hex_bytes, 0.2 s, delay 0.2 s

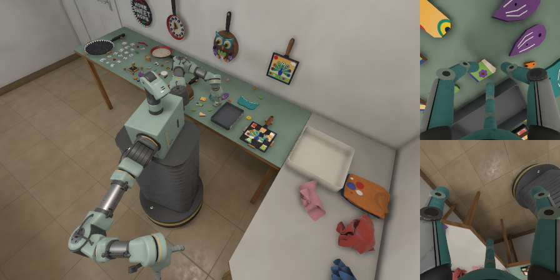R -136 923 105, 0 100 0, 3 0 100, 142, tips 0 -82 147, 71 41 147, -71 41 147. L 112 1084 1195, 16 96 23, 54 -28 79, 44, tips 0 30 146, 26 -15 147, -26 -15 147. Base. Camera 1128, 4 80 60, 100 -5 0

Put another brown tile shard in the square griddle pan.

8008008008008008000008008008008008008008008008008037EB847800800800D1480077280777784D80188F84D801800800800
